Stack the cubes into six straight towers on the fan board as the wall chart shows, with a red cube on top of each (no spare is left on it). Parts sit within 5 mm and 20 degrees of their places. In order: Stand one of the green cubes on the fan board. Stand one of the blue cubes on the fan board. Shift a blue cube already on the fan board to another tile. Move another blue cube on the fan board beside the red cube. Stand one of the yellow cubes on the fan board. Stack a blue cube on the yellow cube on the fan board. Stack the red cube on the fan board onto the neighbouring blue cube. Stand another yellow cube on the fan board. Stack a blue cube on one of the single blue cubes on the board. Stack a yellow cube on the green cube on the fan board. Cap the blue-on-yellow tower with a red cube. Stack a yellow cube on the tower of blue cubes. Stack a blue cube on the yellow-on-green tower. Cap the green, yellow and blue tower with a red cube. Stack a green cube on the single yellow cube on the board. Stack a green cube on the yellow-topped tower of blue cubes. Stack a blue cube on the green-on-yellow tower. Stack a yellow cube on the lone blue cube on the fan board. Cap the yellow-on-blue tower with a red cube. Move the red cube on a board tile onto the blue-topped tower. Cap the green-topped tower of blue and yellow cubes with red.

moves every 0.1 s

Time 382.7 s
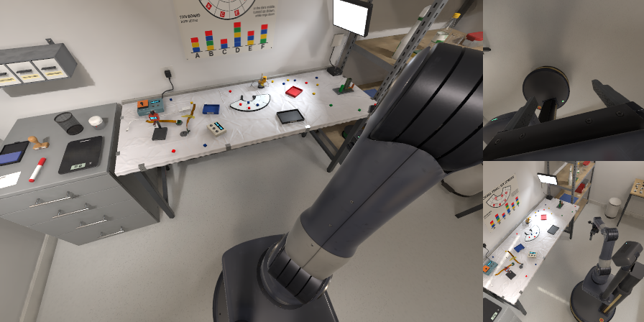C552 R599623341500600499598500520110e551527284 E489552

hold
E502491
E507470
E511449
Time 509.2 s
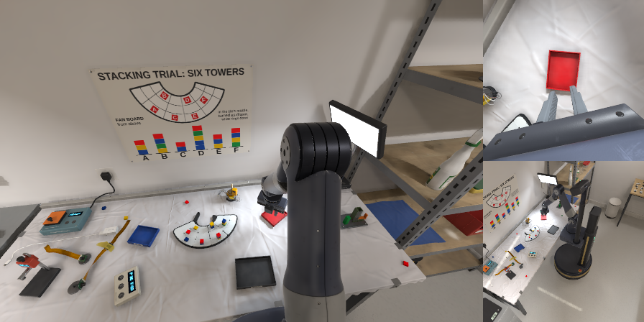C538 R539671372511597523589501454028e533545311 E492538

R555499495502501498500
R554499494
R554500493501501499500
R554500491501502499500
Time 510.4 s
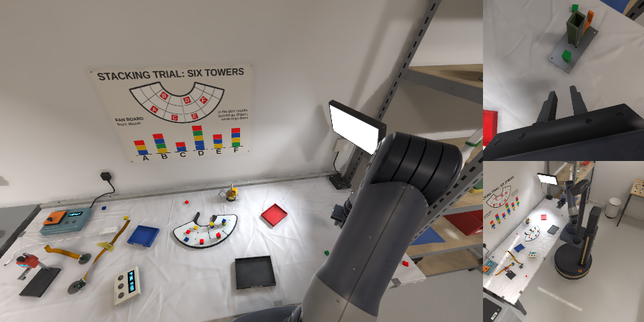C538 R608673356515595528587501450028e569547303 E492538

R549503478
R549503476501501498500
R548503474502501498500
R547503473
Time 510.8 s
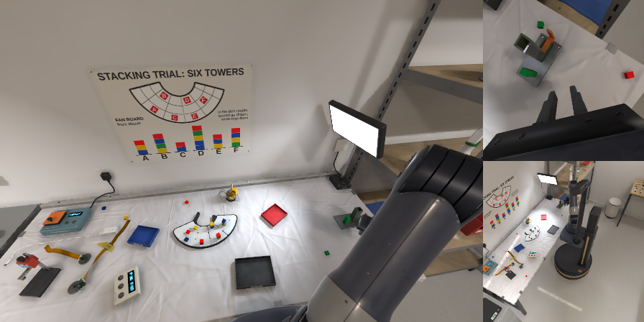C538 R629674345517594530586501449028e580550297 E492538

R548504472501501499500
R546504471501501499500
R545504470501501498500
R542504471
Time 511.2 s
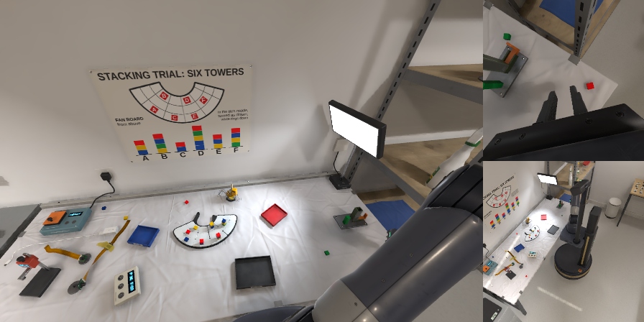C538 R649676333519593531585500448028e591555290 E492538

R537504473501501499500
R527503480
R516501487
R507500494
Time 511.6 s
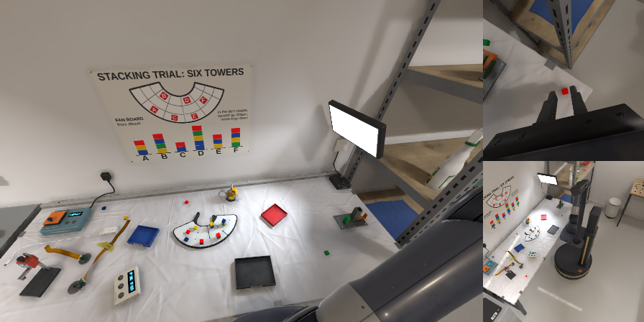C538 R660678325519593532585501447028e598559285 E492538

hold
hold
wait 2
R498499500
R497500501
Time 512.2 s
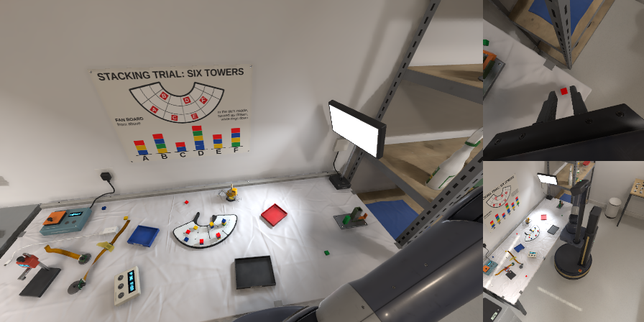C538 R660678325519593532585500447028e598559285 E492538

hold
R499499500
hold
hold
R500506500
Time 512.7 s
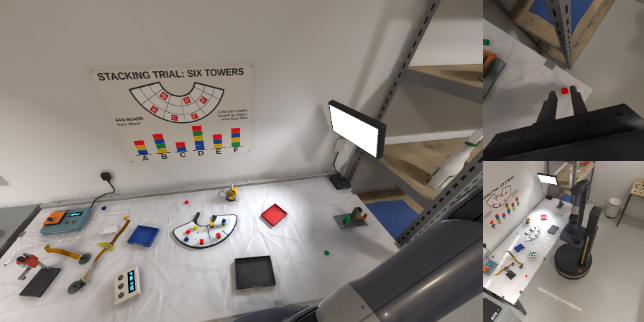C538 R659678325520593532585500447028e598559285 E492538

R500513501
R500517501
R499518501
R499515501
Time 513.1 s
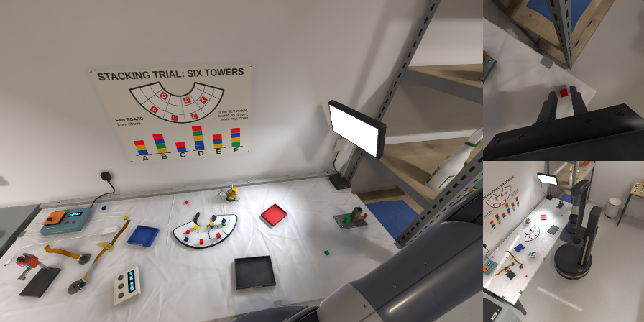C538 R659686326519593532585500447028e601563287 E492538

R499509501
R499505500
R500503499
R500501500
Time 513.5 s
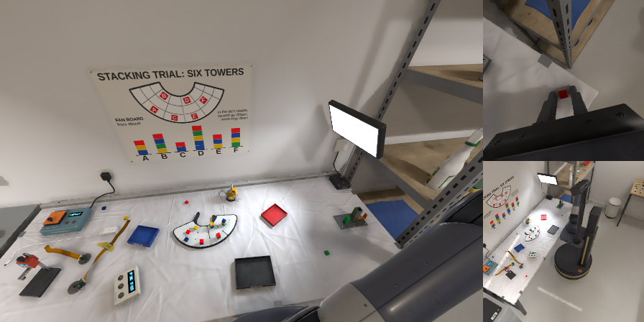C538 R660688326519593532585500447028e602565288 E492538

hold
R499499500500500500472
hold
hold
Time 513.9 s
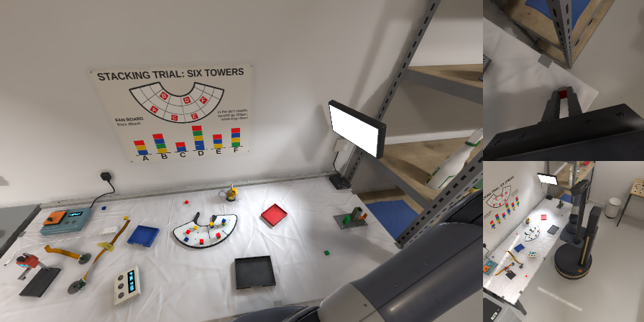C538 R659688326519593532585500447015e603565288 E492538

hold
hold
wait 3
R499493500500500499500
R497485503
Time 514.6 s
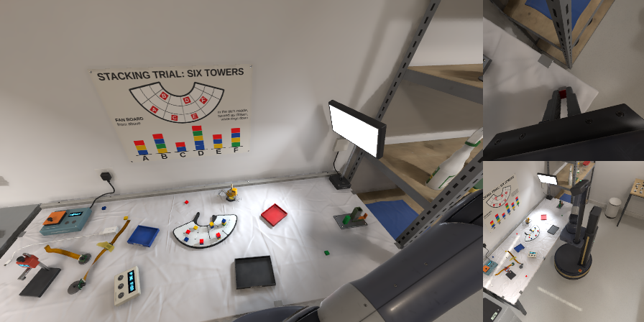C538 R659687326520593532585500447014e602565287 E492538

R488480513
R479479524
R471481533
R465484538500499500500
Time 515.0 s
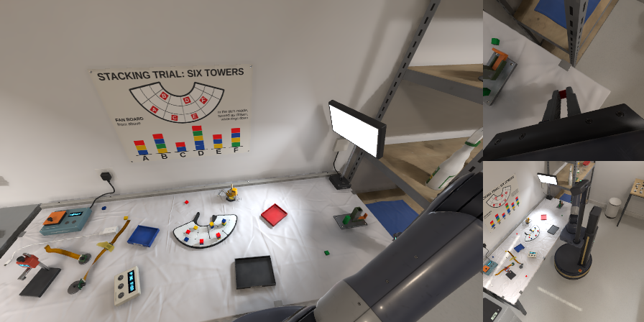C538 R652679335520593532585499447014e594558291 E492538

R463486539
R462486537500499501500
R461485534
R460485534501499500500
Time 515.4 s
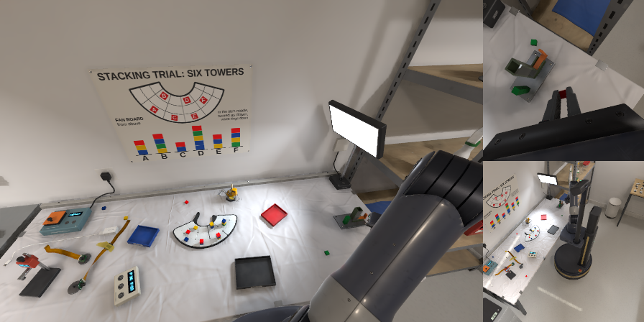C538 R635672352520593532586499448014e583553298 E492538

R459486532501499500500
R458487531
R456491530500499501500
R455496528500498501500
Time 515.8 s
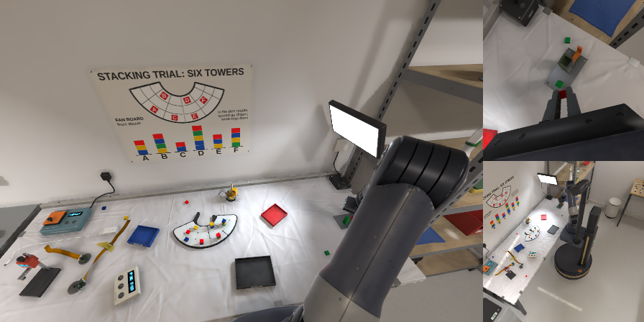C538 R617667365519593532586500449014e571549303 E492538

R453499526
R452500524
R450500522500499500500
R449500520
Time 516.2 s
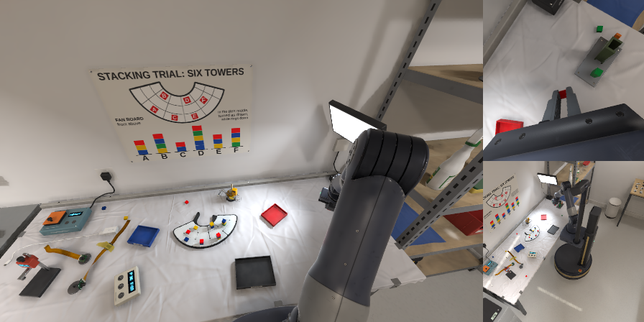C538 R597667376519593532587499451014e561548309 E492538

R447500517500499501500
R448501514500499501500
R447501511501499500500
R446500509501499500500
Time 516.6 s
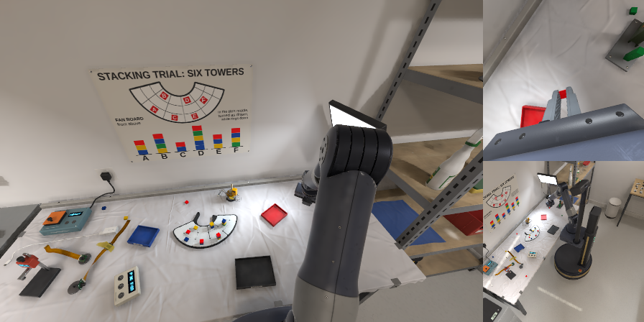C538 R574668383519593533588499452014e550548312 E492538

R447500506500499501500
R446501504500499501500
R447500501500498501500
R447500498
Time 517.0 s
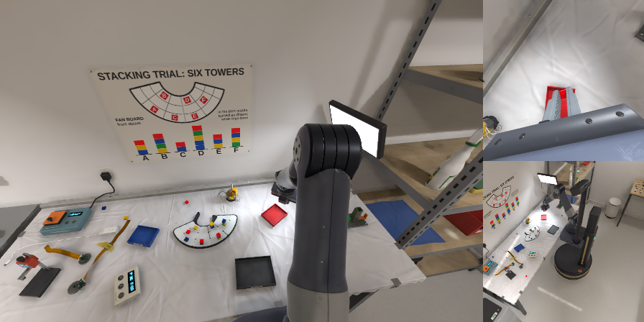C538 R550668385518593533588500453014e538547313 E492538

R447500496
R446501494500499500500
R447501492
R448500490500499501500
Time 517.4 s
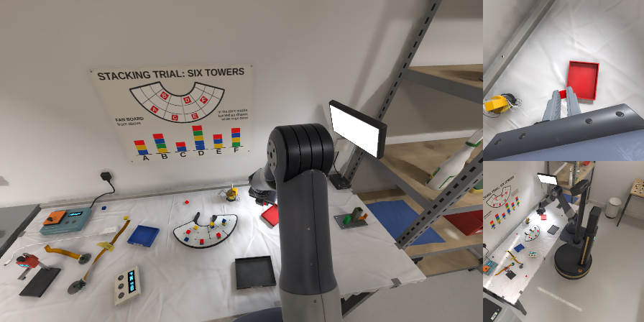C538 R527668383518593533589499454014e526547313 E492538

R448500487500499501500
R447500485
R448501484500499500500
R450500483
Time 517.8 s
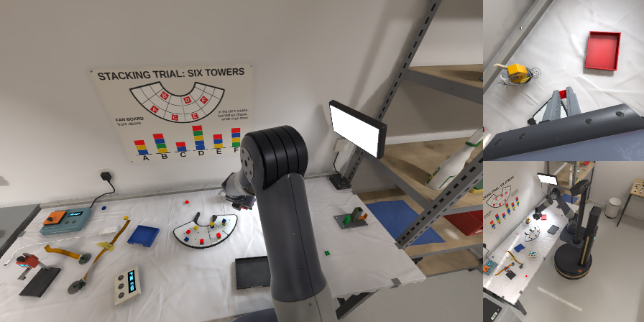C538 R504668377518592534589499455014e514548310 E492538

R453500482499499501500
R459500483
R469501487500499501500
R481500491
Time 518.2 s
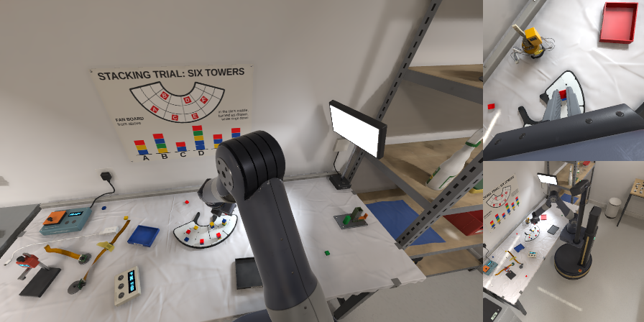C538 R486669371517593534590500456014e505549306 E492538

R492499495
hold
hold
hold
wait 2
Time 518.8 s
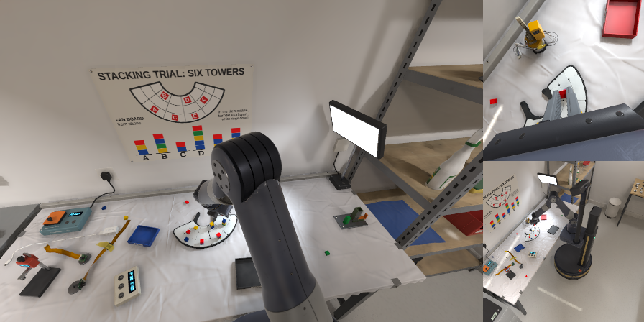C538 R484669370516593534590500456014e504549306 E492538

R503500500
hold
R502499499
hold
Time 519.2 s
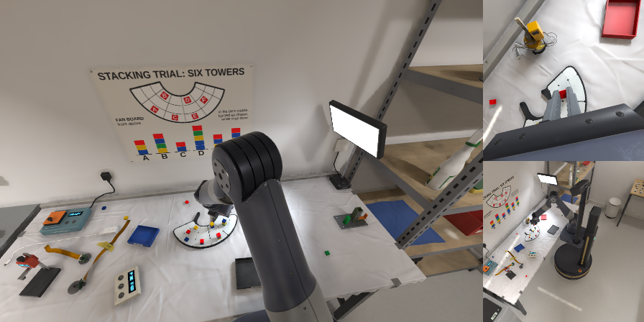C538 R484669369516593534590500457014e505549306 E492538

hold
R500506499
R500512499
R500516498500499500500
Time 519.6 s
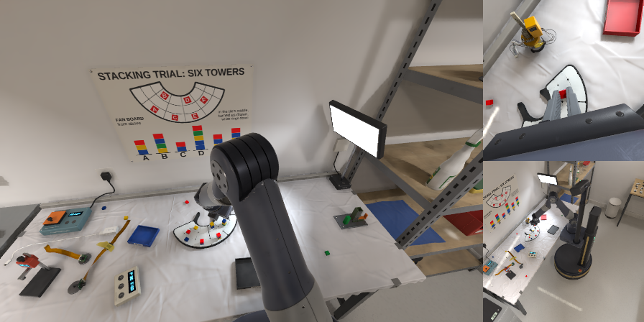C538 R484672369516593534590500457014e504550307 E492538

R501517498
R501514499
R501509499
R501505500
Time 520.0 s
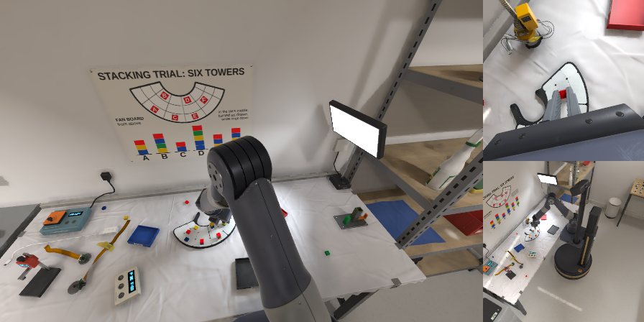C538 R484678369516593534590500457014e502553310 E492538

R501503500
hold
R501500499500500500514
hold
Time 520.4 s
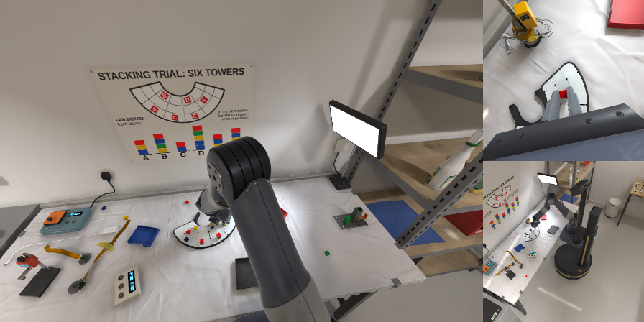C538 R484679369516593534590500457021e501554311 E492538

hold
hold
hold
hold
R500492500
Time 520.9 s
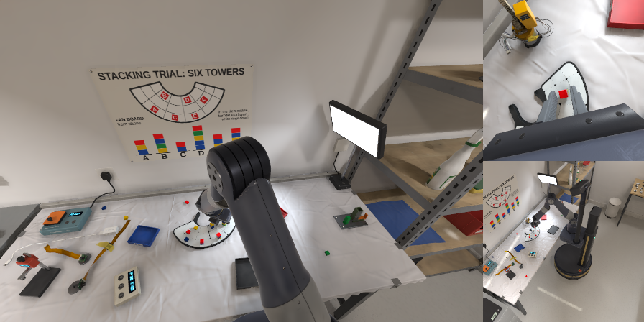C538 R484678369516593534590500457028e501554311 E492538

R502485500
R513480503500501500500
R527479507500503500500
R540485510499505500500
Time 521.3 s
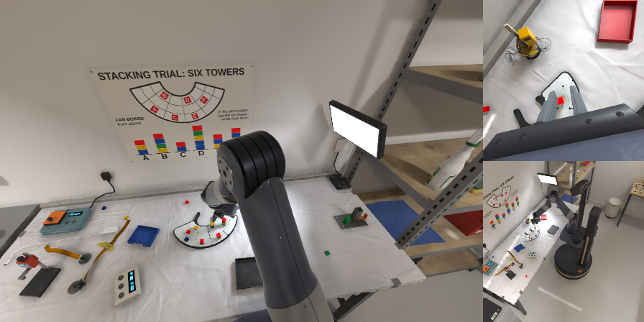C538 R492670371517593533589500455028e506549308 E492538

R549494513499505500500
R552499514499505501500
R553500514499506501500
R553500514500506500500
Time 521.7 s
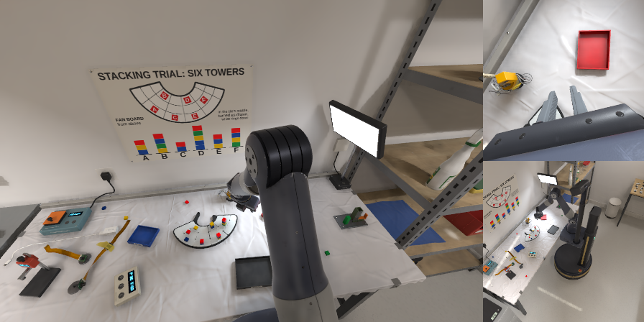C538 R514670377518594530585500447028e518548311 E492538

R552501514500506500500
R553501514499506500500
R553501514499505500500
R552502514500505500500
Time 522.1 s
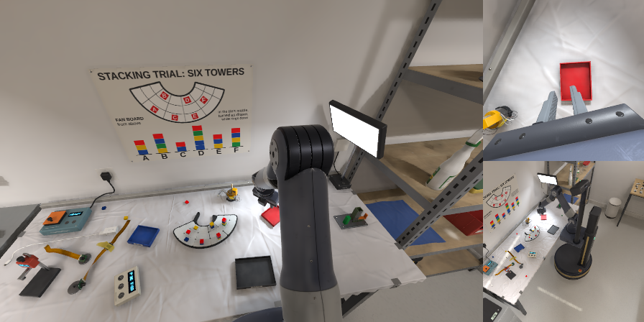C538 R537671383520594527580500441028e529549315 E492538

R552502514500506500500
R553503514500506500500
R551503514500505500500
R552504514499506500500
